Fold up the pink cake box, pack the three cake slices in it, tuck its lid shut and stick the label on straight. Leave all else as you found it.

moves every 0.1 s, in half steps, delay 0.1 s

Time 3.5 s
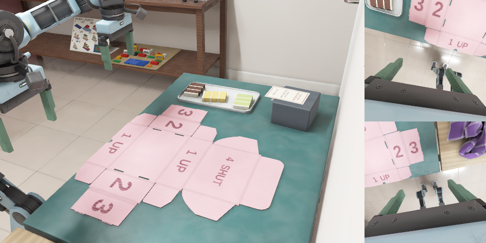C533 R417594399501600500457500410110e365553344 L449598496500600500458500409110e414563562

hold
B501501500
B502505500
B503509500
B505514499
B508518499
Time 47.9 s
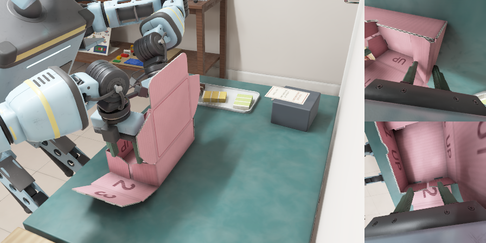C533 R461626416505599511591500458061e395577367 L485630457528585456552525582038e491571554

L498536502528484488500
hold
hold
L502504500
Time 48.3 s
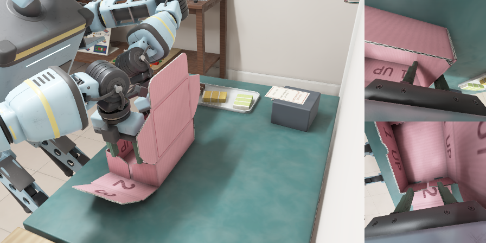C533 R461626416505599512591500458061e395577367 L485636457542588480542500591038e489568538

L502504500500500500490
L505504505500500500490
L506502509500502500490
L506502511502502500490
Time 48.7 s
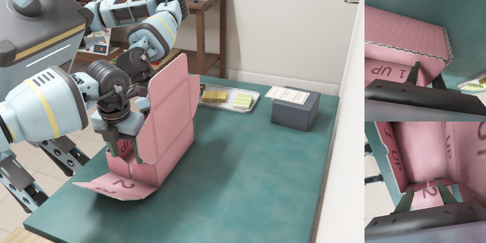C533 R461626416505599511591500458060e394577367 L485636458542588480542500591029e489568539

L506500511502502500490
L506500509500500500481
L508498508
hold
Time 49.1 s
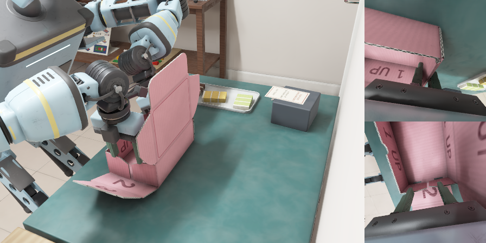C533 R461626416505599511591500458060e394577366 L486636460542588479544501590010e490568542

hold
hold
hold
L505516503502500500508
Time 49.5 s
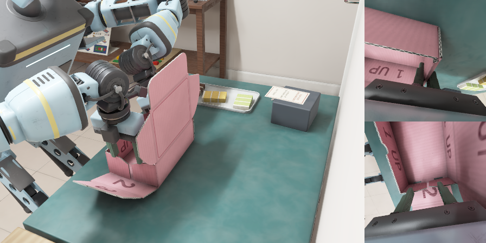C533 R461626416505599511591500458060e394577366 L486636460542588479544501590008e490568542

L505530503
L505538503
L505544505504500501508
L505540503504500501500
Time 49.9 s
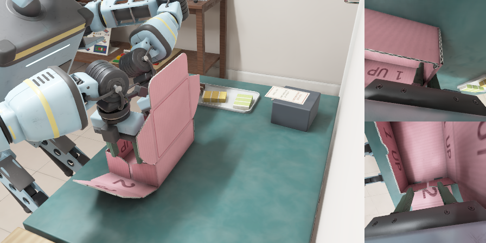C533 R461626416506599511591500458060e395577367 L486639460543588478543502590009e490570542

L505540503
L507536503
hold
hold
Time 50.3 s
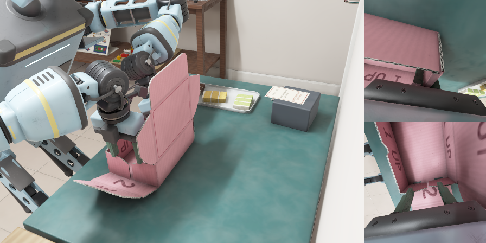C533 R461626416506599511591500458060e395577367 L486641460539590480543501590010e490571541

hold
R498498498498500498477 L508520500
R496474499496494493500 L508512498
R493444495492472481500 L508510498
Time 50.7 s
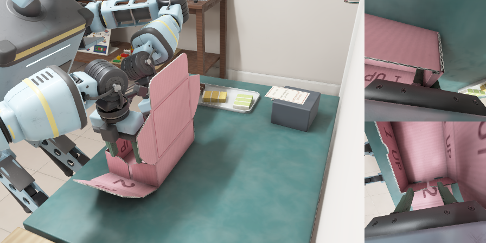C533 R460625416506599511591499458054e394577366 L486641460539590480543501590010e490571541

R488426492486446472500
R487428487480424465500e455468481
R487436478477410462500
R486452456476412464500
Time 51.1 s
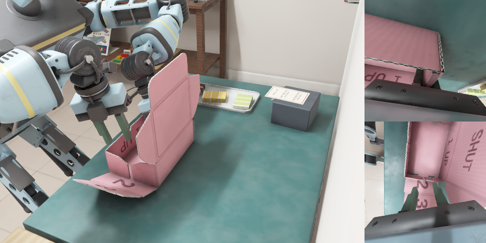C533 R458611414522597506597478495037e387571363 L486641460539590480543501590010e490571541

R487472433474418467500
R489482421473424469500
R490488416473430471500
R490490416473432471500
